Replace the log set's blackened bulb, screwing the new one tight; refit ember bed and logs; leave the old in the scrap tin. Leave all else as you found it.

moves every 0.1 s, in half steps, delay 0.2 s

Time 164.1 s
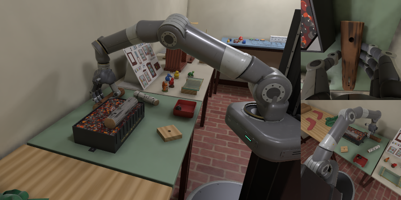C524 R446621511500600500406500534050t500462676i530535678m500535678r470535678e524525456

R503444499
R503424492
R501410481
R502408465
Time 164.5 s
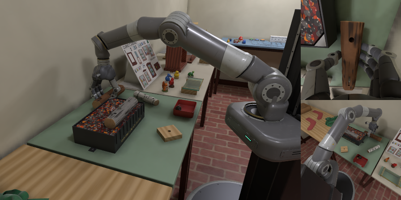C524 R446614511500600500406500534050t500462676i530535678m500535678r470535678e525523456

R503414446
R503430429
R506448415
R506466407e520462439
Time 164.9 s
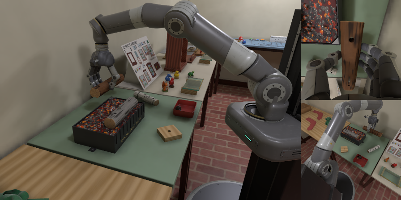C524 R446595503499600500406499534050t500462676i530535678m500535678r470535678e530513451

R506480402e520468439
R505492398e521470444
R507496400e522474446
R507498400e520478450
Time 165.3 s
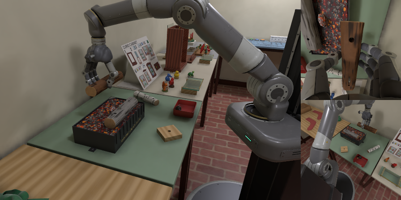C524 R447587483500600500406499534050t500462676i530535678m500535678r470535678e535504438

R507500400e520482452
R504512412
R504532437
R502538465
